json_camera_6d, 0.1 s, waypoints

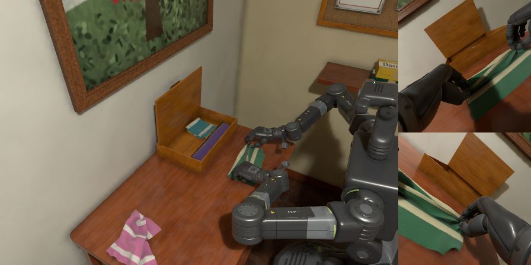R 260 63 1463, -45 60 66, -84 -54 -8, 2, tips 15 38 123, 21 55 125, 4 56 125, -13 56 122, -29 58 110. L 190 190 1300, -27 45 85, 70 70 -15, 3, tips 15 -36 124, 21 -54 126, 4 -54 125, -13 -56 122, -28 -58 110. Camera 982, 0 -78 -62
{"right": {"position": [0.260, 0.063, 1.463], "rotation": [-0.316, 0.589, -0.744, -0.835, -0.544, -0.076], "gripper": 0.002, "thumb": [0.015, 0.038, 0.123], "index": [0.021, 0.055, 0.125], "middle": [0.004, 0.056, 0.125], "ring": [-0.013, 0.056, 0.122], "little": [-0.029, 0.058, 0.110]}, "left": {"position": [0.190, 0.190, 1.300], "rotation": [0.665, -0.555, 0.501, 0.696, 0.703, -0.146], "gripper": 0.003, "thumb": [0.015, -0.036, 0.124], "index": [0.021, -0.054, 0.126], "middle": [0.004, -0.054, 0.125], "ring": [-0.013, -0.056, 0.122], "little": [-0.028, -0.058, 0.110]}}

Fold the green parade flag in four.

{"right": {"position": [0.260, 0.062, 1.462], "rotation": [-0.316, 0.584, -0.748, -0.840, -0.539, -0.066], "gripper": 0.021, "thumb": [0.015, 0.028, 0.124], "index": [0.021, 0.065, 0.125], "middle": [0.004, 0.065, 0.126], "ring": [-0.012, 0.064, 0.121], "little": [-0.028, 0.067, 0.110]}, "left": {"position": [0.190, 0.189, 1.299], "rotation": [0.662, -0.555, 0.503, 0.705, 0.689, -0.167], "gripper": 0.021, "thumb": [0.015, -0.029, 0.124], "index": [0.021, -0.065, 0.125], "middle": [0.004, -0.065, 0.126], "ring": [-0.013, -0.065, 0.122], "little": [-0.028, -0.067, 0.109]}}
